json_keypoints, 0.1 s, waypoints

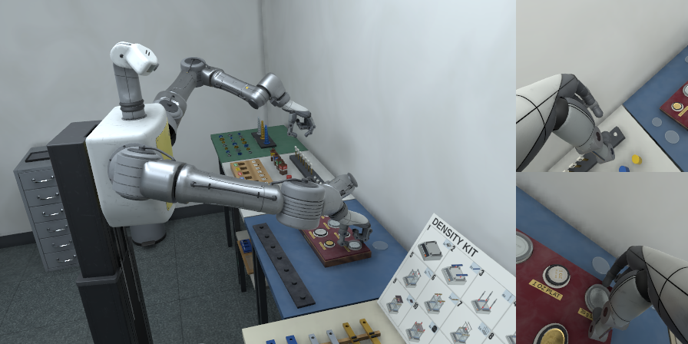R 688 16 41, 2 2 -100, 99 15 2, 23, tips 15 23 121, 17 78 123, 7 47 71, -11 45 63. L 579 410 293, 0 0 -100, -100 2 0, 14, tips 16 -29 123, 18 -72 124, 7 -47 80, -11 -44 71. Base. Camera 336 -1167 851, 4 91 -40, 100 -7 -6
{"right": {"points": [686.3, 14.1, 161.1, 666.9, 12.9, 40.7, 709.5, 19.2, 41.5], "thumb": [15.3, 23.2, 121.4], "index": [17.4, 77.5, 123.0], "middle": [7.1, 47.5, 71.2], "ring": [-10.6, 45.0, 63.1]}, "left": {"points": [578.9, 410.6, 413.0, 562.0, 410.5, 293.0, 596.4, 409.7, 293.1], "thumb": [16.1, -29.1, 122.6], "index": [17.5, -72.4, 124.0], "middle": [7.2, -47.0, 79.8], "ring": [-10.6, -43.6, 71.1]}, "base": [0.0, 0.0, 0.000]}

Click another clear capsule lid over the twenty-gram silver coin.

{"right": {"points": [686.5, 14.2, 147.2, 673.1, 13.8, 27.1, 700.7, 17.9, 27.3], "thumb": [15.3, 26.8, 121.2], "index": [17.4, 72.5, 122.2], "middle": [7.1, 47.5, 71.3], "ring": [-10.6, 45.0, 64.0]}, "left": {"points": [580.2, 410.7, 412.2, 562.7, 410.6, 292.1, 598.2, 409.8, 292.2], "thumb": [16.4, -29.9, 122.5], "index": [18.3, -71.6, 124.0], "middle": [7.2, -47.1, 79.9], "ring": [-10.6, -43.5, 70.3]}, "base": [-0.1, 0.0, 0.000]}
